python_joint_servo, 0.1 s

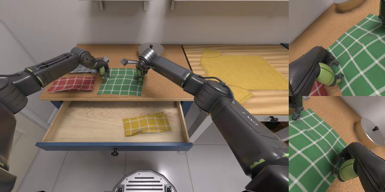R joints 72 4 -71 55 -133 65 -137, 641 30 815, -8 7 -99, 98 17 -7, 8, tips 15 30 124, 15 63 125, 7 44 71, -10 41 63, -22 39 58. L joints 79 37 -87 64 77 -50 22, 655 229 816, -7 -8 -99, -98 18 6, 15, tips 15 -25 125, 15 -67 125, 7 -44 74, -10 -40 66, -21 -39 60. Torso joints 342. Base. Head 0 50. Camera 99 1 1307, 64 0 -77, 0 -100 0
right.servo_j([1.255, 0.064, -1.245, 0.960, -2.324, 1.131, -2.390])
right.gripper.move(0.008)
right.move_thumb(0.015, 0.030, 0.124)
right.move_index(0.015, 0.063, 0.125)
right.move_middle(0.007, 0.044, 0.071)
right.move_ring(-0.010, 0.041, 0.063)
right.move_little(-0.022, 0.039, 0.058)
left.servo_j([1.387, 0.645, -1.521, 1.122, 1.342, -0.867, 0.379])
left.gripper.move(0.015)
left.move_thumb(0.015, -0.025, 0.125)
left.move_index(0.015, -0.067, 0.125)
left.move_middle(0.007, -0.044, 0.074)
left.move_ring(-0.010, -0.040, 0.066)
left.move_little(-0.021, -0.039, 0.060)
torso.move(0.342)
base.move(0.000, 0.000, 0.000)
head.move(-0.002, 0.874)

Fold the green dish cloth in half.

right.servo_j([1.264, 0.051, -1.239, 0.934, -2.296, 1.154, -2.414])
right.gripper.move(0.009)
right.move_thumb(0.015, 0.031, 0.124)
right.move_index(0.016, 0.064, 0.125)
right.move_middle(0.007, 0.044, 0.072)
right.move_little(-0.021, 0.039, 0.058)
left.servo_j([1.413, 0.632, -1.561, 1.099, 1.393, -0.883, 0.357])
left.gripper.move(0.019)
left.move_index(0.014, -0.075, 0.126)
head.move(-0.004, 0.874)
